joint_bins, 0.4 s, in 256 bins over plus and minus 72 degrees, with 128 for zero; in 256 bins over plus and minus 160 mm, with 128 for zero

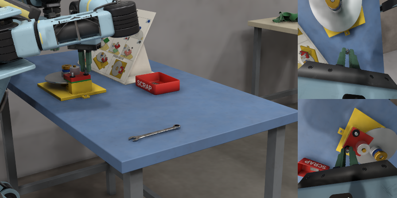R joints 128 26 -92 118 -83 87 53, 395 -58 95, 1 1 -100, -64 77 0, 12. L joints 133 49 -91 130 104 -92 137, 379 187 134, 0 0 -100, -83 56 0, 12. Torso joints 383. Base. Camera -326 -1636 533, 50 81 -31, 84 -54 -2

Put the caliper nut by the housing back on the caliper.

133 127 124 128 131 124 217 1 130 127 127 128 129 129 129 0 127 128 128 128
